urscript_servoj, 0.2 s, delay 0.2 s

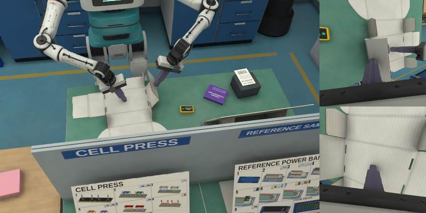R joints 69 23 -86 83 82 -66 56, 484 -9 15, 0 34 -94, 3 -94 -34, 0. L joints 79 51 -86 95 102 -69 40, 485 165 108, 1 -43 -90, 0 -90 43, 0. Torso joints 398. Base. Camera 1465 -44 1272, -58 14 -81, 19 98 3
servoj([1.2048, 0.4095, -1.5049, 1.4563, 1.4361, -1.1544, 0.9790]) # right
rq_move(255) # right
servoj([1.3721, 0.8952, -1.4924, 1.6639, 1.7770, -1.1989, 0.6938]) # left
rq_move(255) # left
set_torso([0.398])
set_base([0.000, 0.000, 0.0000])

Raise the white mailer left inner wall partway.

servoj([1.1879, 0.3978, -1.5133, 1.4355, 1.4321, -1.1405, 0.9690]) # right
servoj([1.3845, 0.8641, -1.4934, 1.6622, 1.7636, -1.2154, 0.7332]) # left
rq_move(254) # left
set_torso([0.397])
